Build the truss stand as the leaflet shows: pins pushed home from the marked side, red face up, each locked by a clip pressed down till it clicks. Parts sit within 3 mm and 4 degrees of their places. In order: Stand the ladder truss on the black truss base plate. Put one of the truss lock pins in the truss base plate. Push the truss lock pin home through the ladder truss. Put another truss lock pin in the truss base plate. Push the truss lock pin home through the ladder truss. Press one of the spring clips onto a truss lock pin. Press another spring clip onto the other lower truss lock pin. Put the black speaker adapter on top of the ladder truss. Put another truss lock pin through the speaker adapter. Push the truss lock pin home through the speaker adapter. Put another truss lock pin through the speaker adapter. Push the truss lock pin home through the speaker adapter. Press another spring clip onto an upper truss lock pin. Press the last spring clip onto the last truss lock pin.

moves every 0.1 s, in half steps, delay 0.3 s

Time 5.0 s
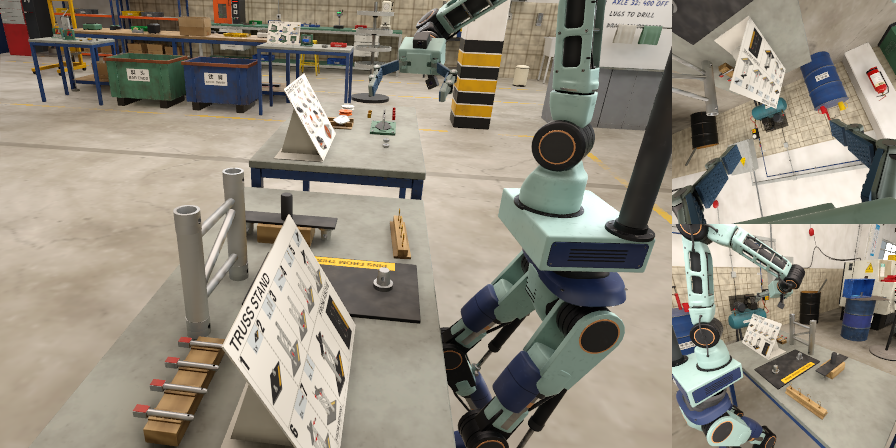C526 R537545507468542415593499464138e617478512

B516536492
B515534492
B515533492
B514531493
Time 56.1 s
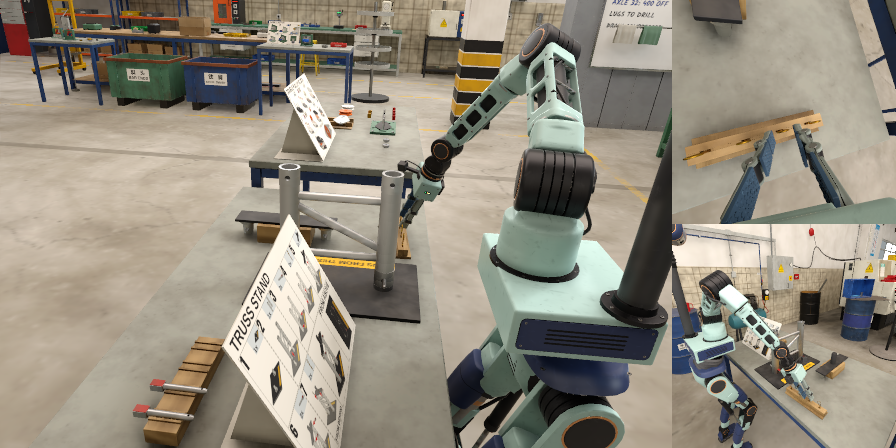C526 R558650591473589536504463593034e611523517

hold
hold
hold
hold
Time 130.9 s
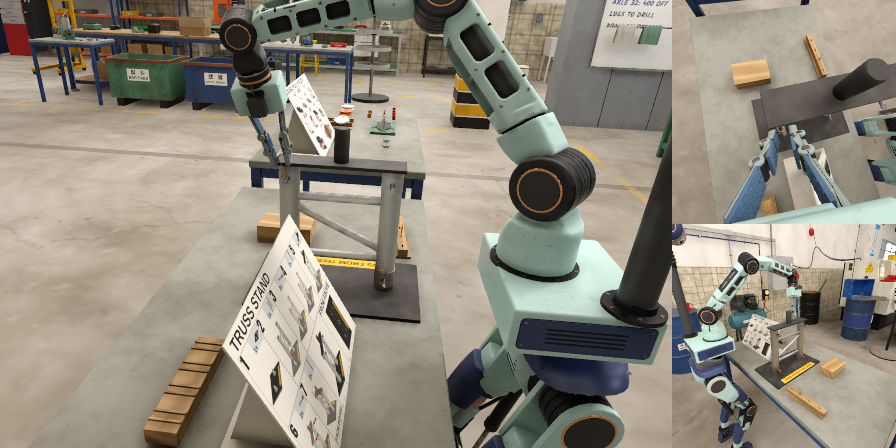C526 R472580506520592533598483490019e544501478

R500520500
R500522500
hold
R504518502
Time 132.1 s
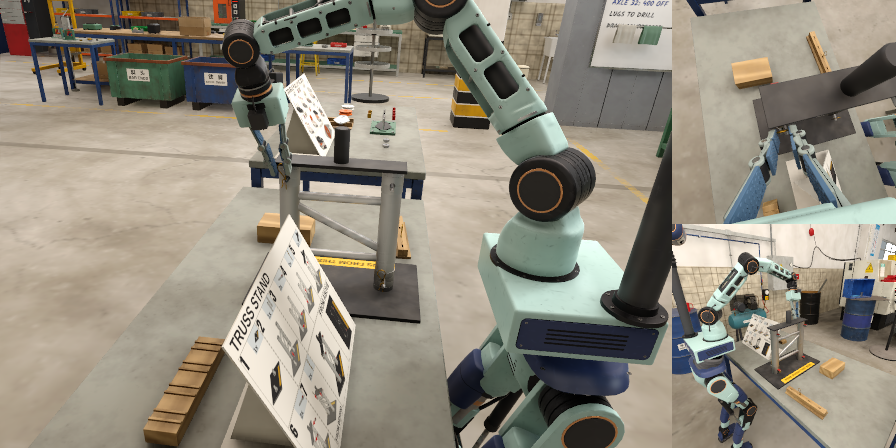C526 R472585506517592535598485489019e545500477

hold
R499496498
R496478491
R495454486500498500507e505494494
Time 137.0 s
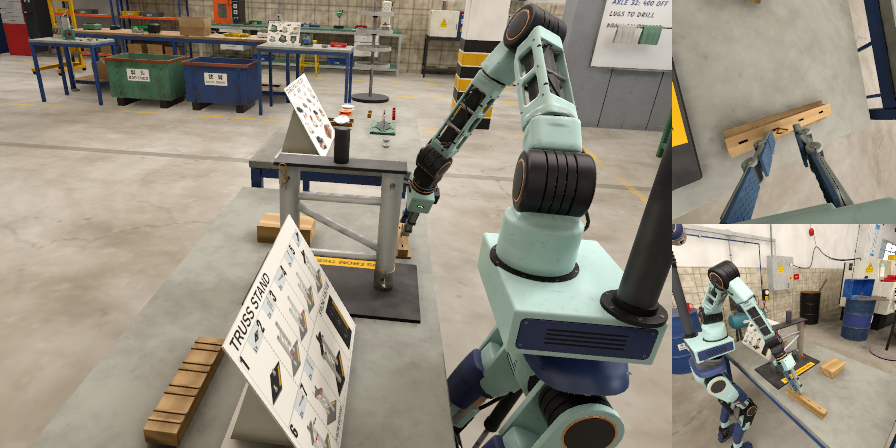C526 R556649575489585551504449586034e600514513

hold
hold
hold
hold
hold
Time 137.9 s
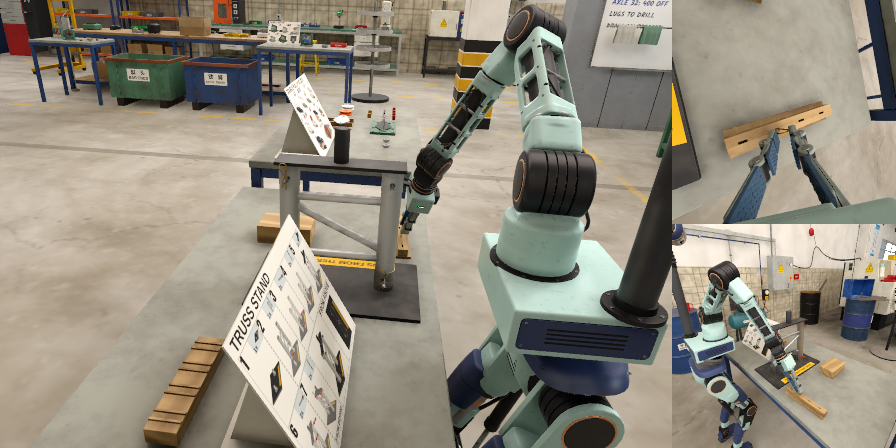C526 R556650575489585551504449586019e600515514

R494406489500522500500
R492400486499530498500
R488398484499534498500e461440419
R487396482500534500500e490454430
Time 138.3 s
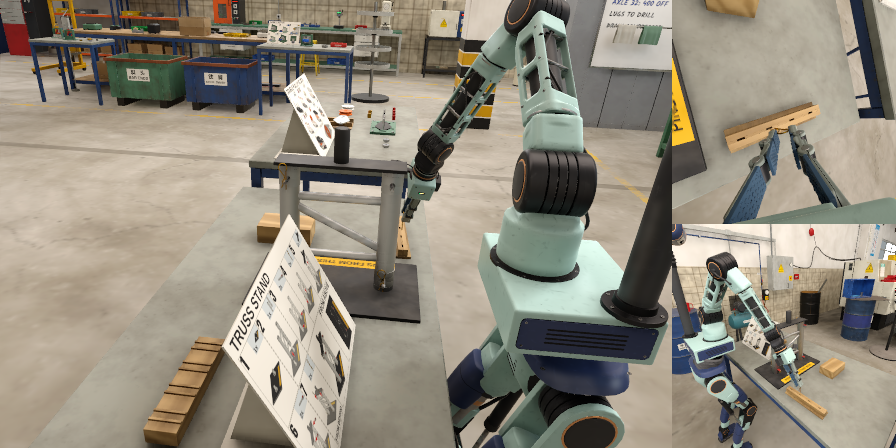C526 R556637575491585551508449586019e596504505

R491396482499534498500e501462439
R491396482499534498500e502468443
R489400478499536498500
R488400474500536500500
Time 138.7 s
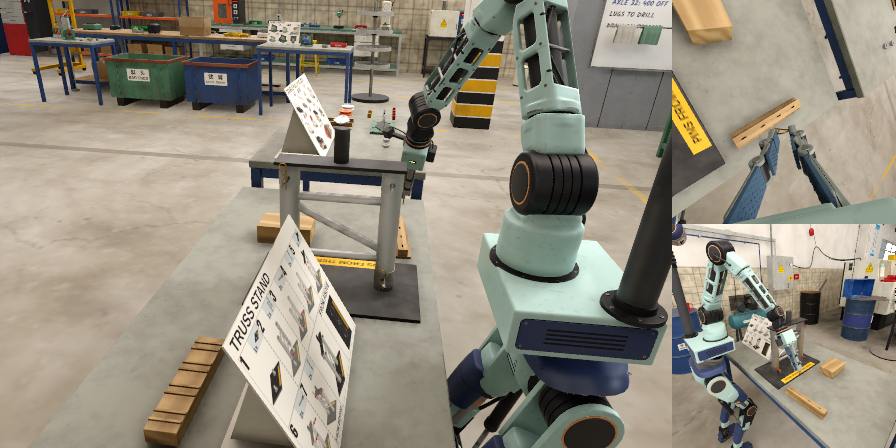C526 R554615571502585552528449581019e587490488

R485402466498536501500
R481410459497538500500
R480420450499538498500
R477428442499538498500
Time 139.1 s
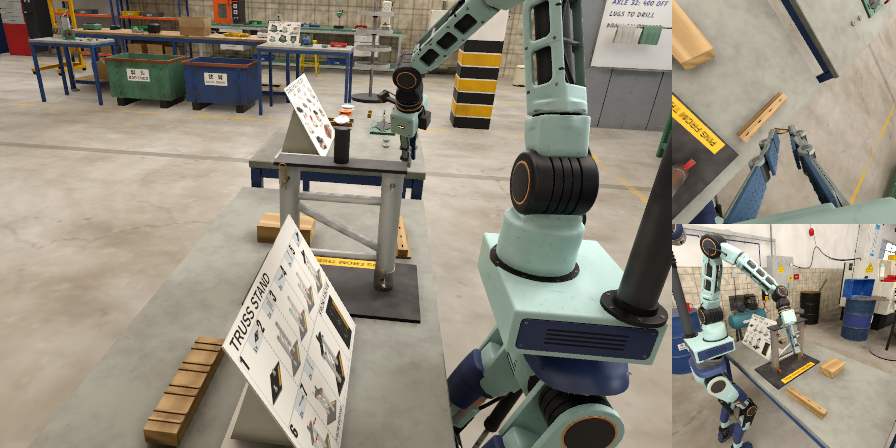C526 R551593566516585550548449572019e587484475

R474436432499538498500
R472444423499538498500
R471454414500538497500
R469466408500538497500e486500495
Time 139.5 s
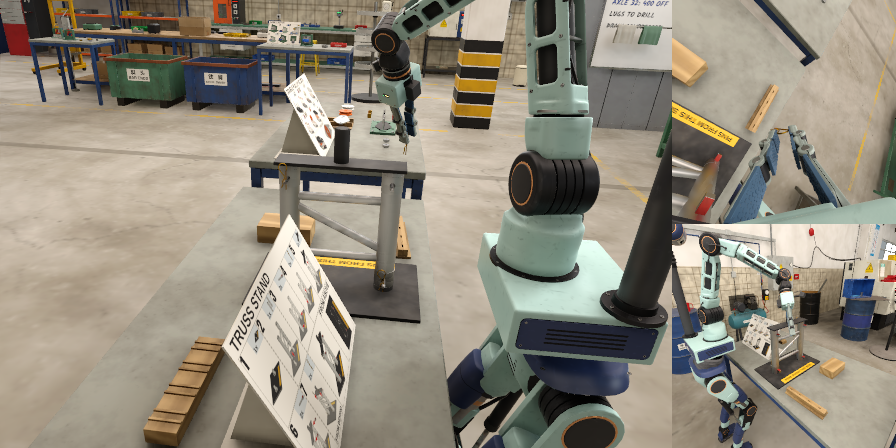C526 R547575556528586543566450557019e584481467

R465476404500538500500e487502500
R465484401499536498500
R466488398499534498500
R464490397499532498500
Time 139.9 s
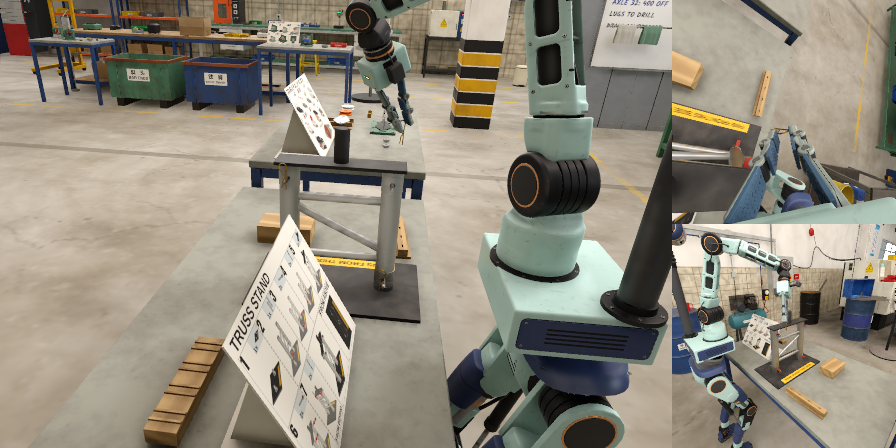C526 R540565538538586535578450537019e581481463

R467494397497534500500
R468502398497536500500
R482524416498534501500
R501554444498530501500
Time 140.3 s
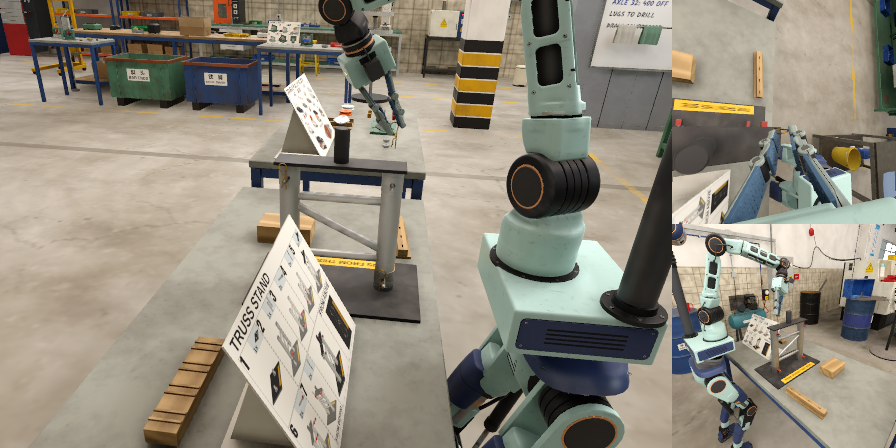C526 R533562516546586524585450517019e577481462

R514564475498524501500e494508522
R513552500498514501500
R508536511
R502522513
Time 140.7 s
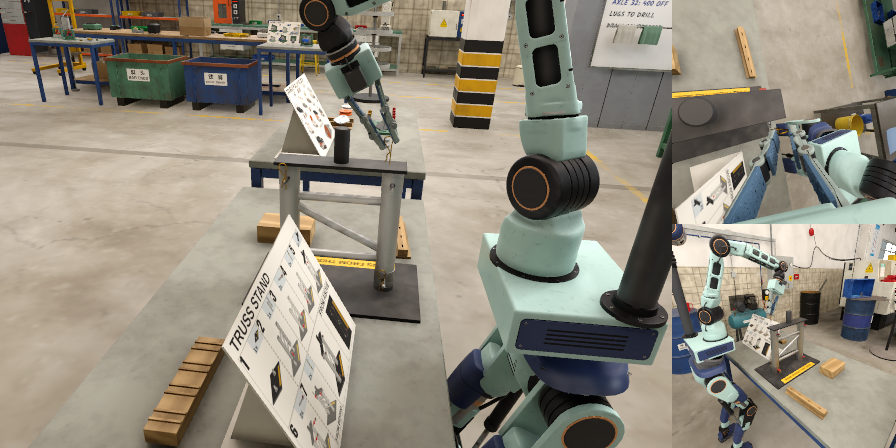C526 R529567499549586512587451496019e573482463

R501514512500500500500
R502510509
R501506504
hold
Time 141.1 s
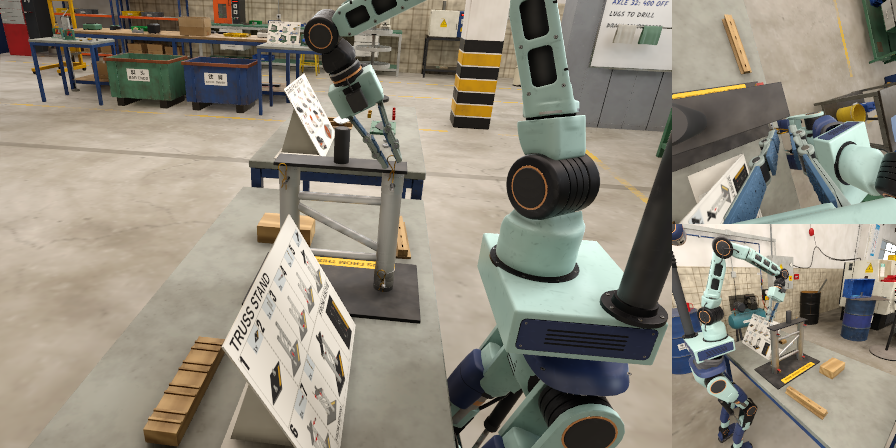C526 R531576500550586508587451491019e573483467

hold
hold
hold
hold
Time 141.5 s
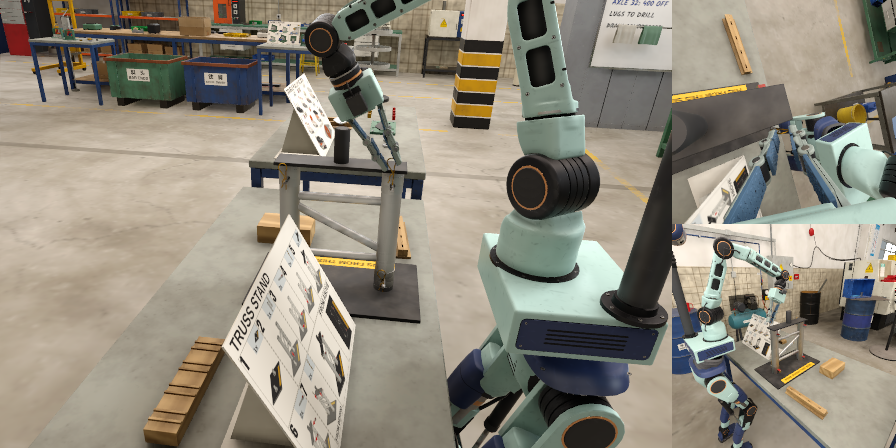C526 R531577501550586508587451491019e572484468

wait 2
R497502500499500498500
R496504498498500497500
R497504500
R501504502
R502504503
R502506503
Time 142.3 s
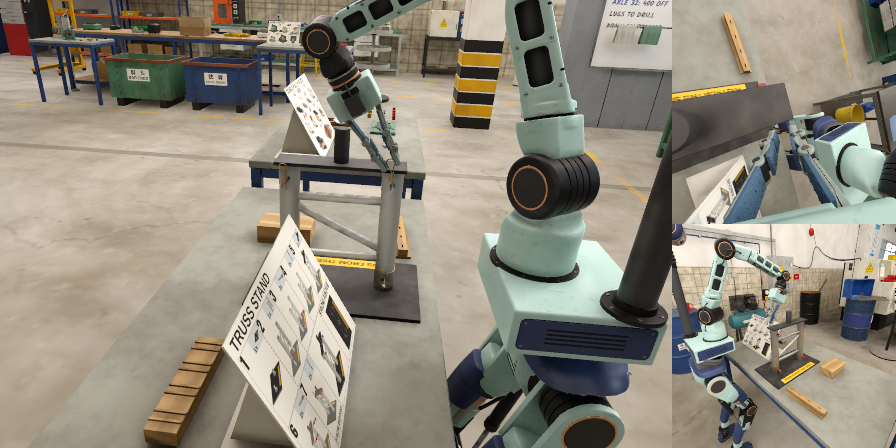C526 R530578501551586507586449491019e571484469

R501506502
R500506500
hold
hold
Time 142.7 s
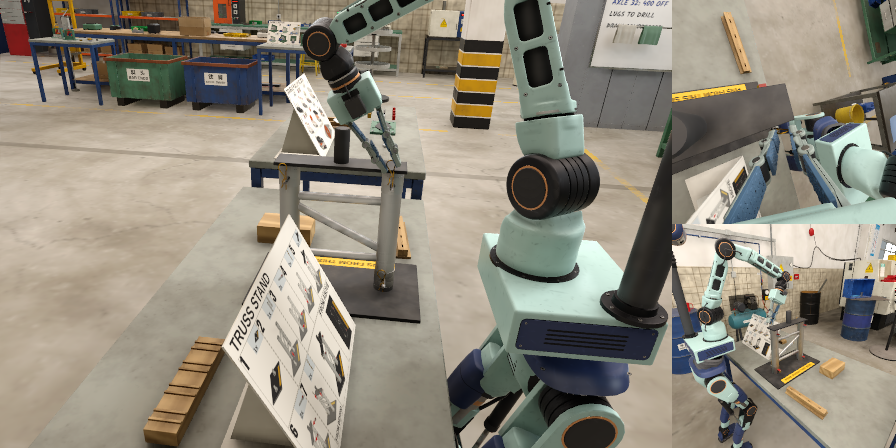C526 R531579501551586507586450491019e571485469

hold
R500512500
R501524502
R501530502
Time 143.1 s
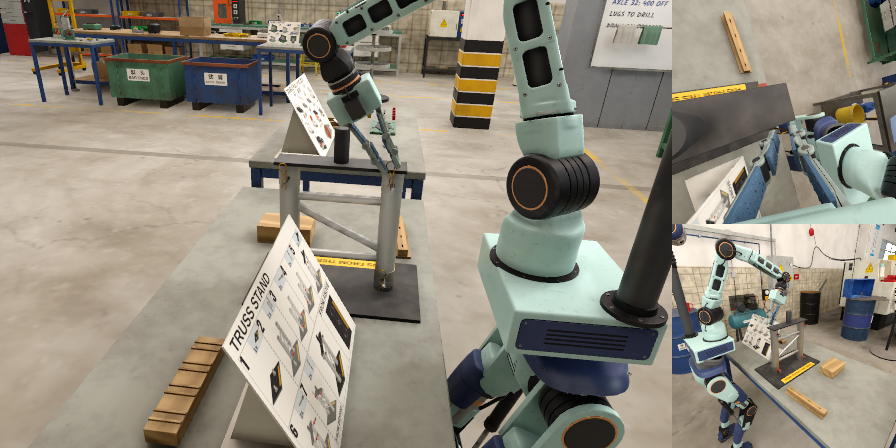C526 R530579501551586507586450491019e571485470

R500526500
R502522499
R500520500
R503520500
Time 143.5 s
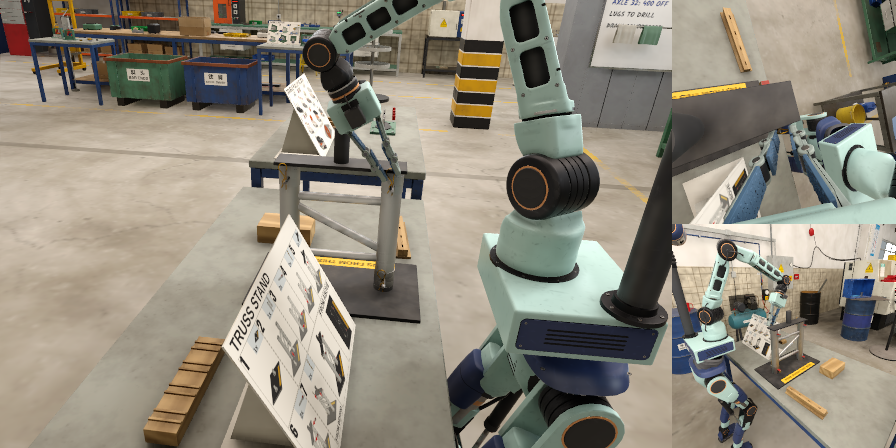C526 R531584501551586507586449491019e570486471

hold
hold
hold
hold
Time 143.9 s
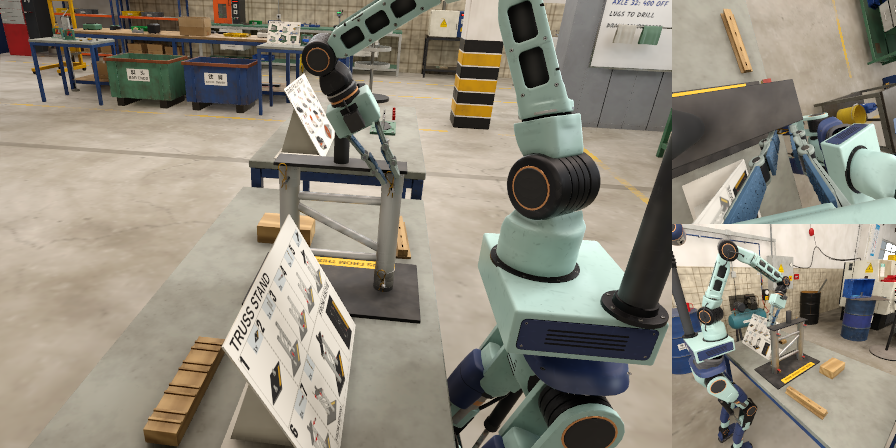C526 R530585501552585509586449491019e569486472

R503510500499500506500
R503502500500500510500
R503500500
R500500500501500504514
hold
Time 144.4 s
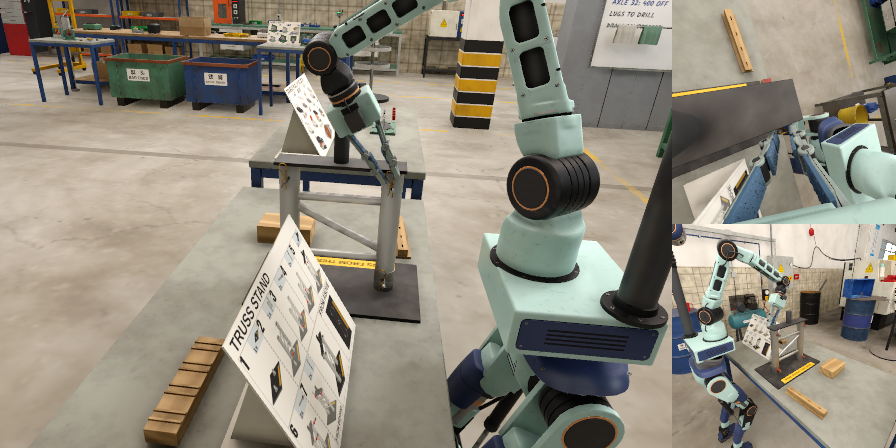C526 R531585501550586509587451490019e569486471

R500500500
hold
R497496500
R490480497
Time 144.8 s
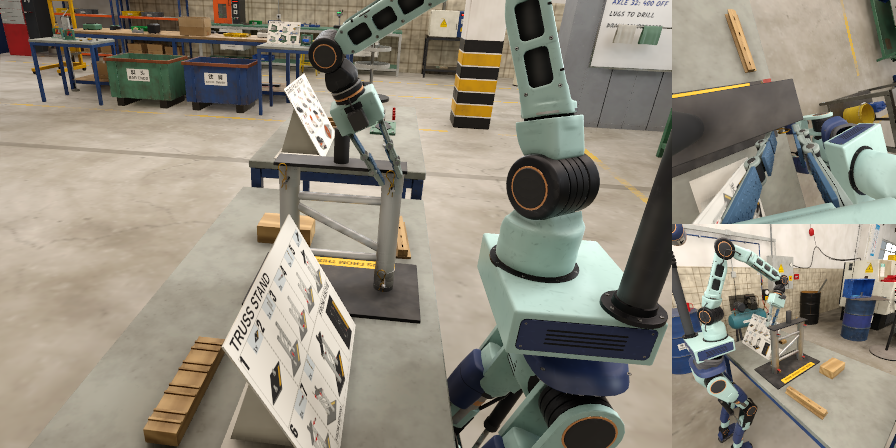C526 R531585501547588509588454490033e571484469

R482462493500500500540
R475446484500500500540
R471434474500500500540
R473430460500500500540
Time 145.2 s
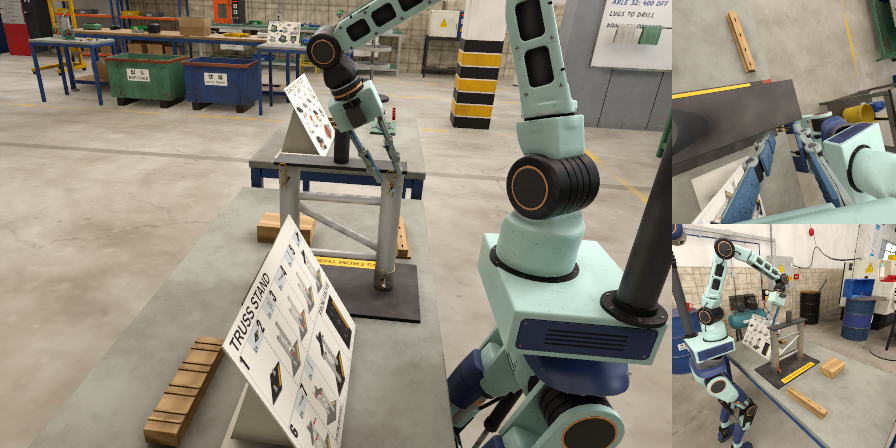C526 R529582501547588509588454490033e571484468

R477430450500500500537e504492482
R480430447
R484438452499500498500
R488454464
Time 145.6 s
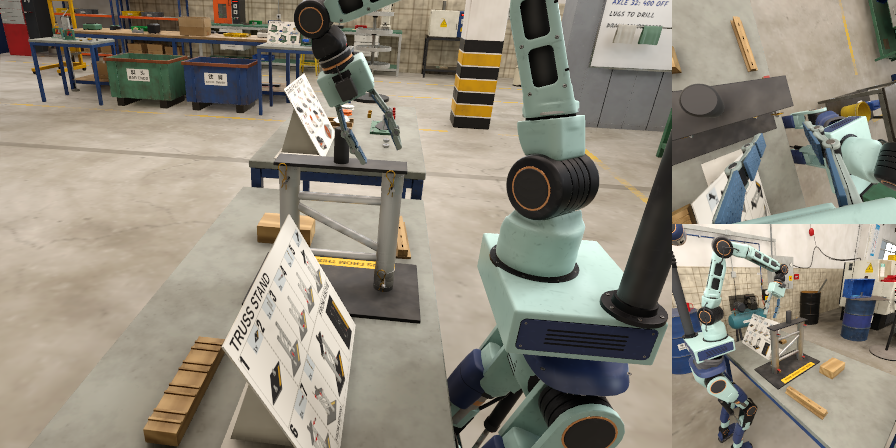C526 R524568494547588509588454490074e572483464

R490470477
R496488491
hold
hold
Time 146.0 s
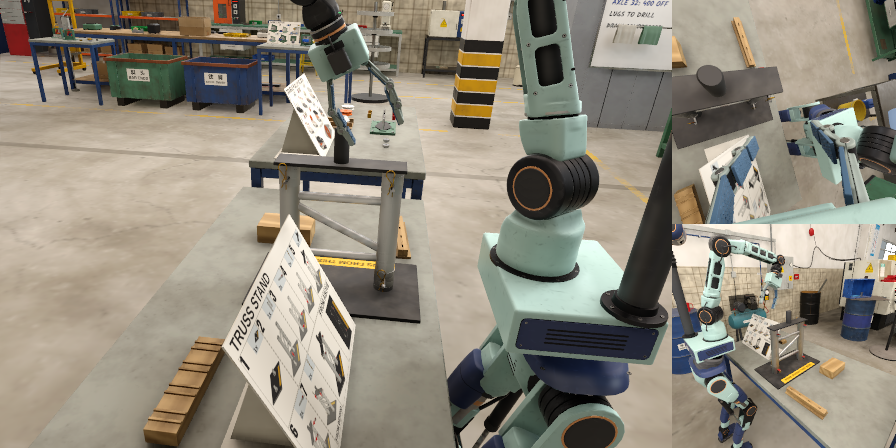C526 R520556485547588510588454491090e572481460

R500500500
hold
hold
hold
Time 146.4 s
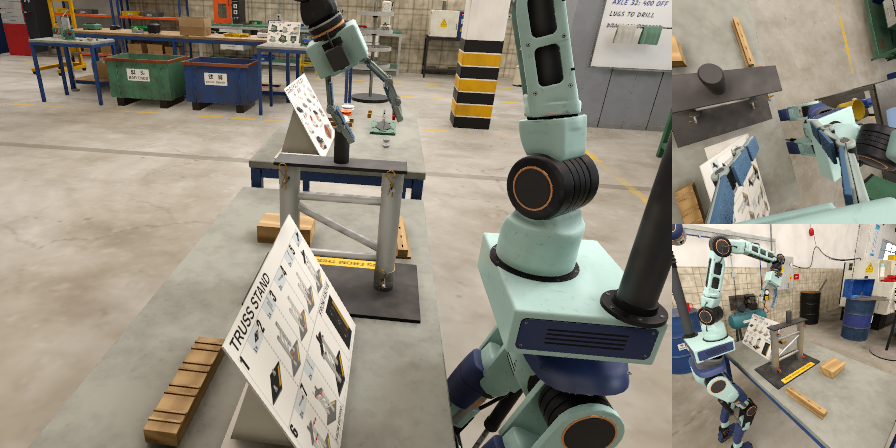C526 R520555484547588509588454491090e572482460

hold
hold
hold
hold
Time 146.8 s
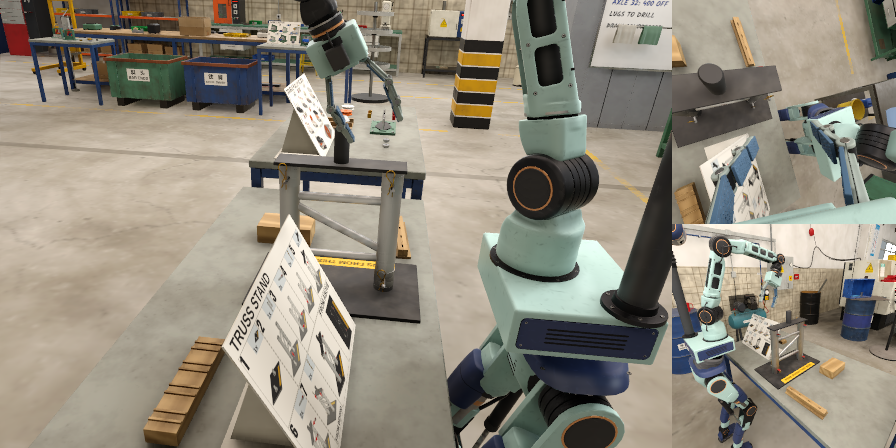C526 R520555484547588509588454491090e572482460

hold
hold
hold
hold
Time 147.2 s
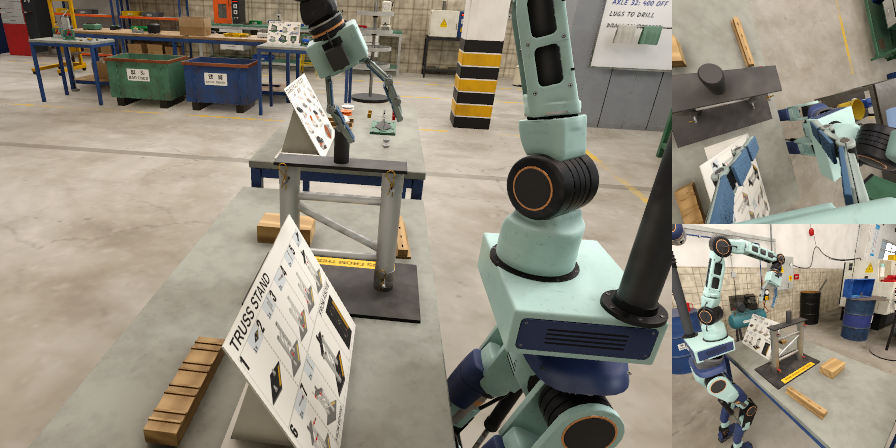C526 R520555484547588509588454491090e572482460

done
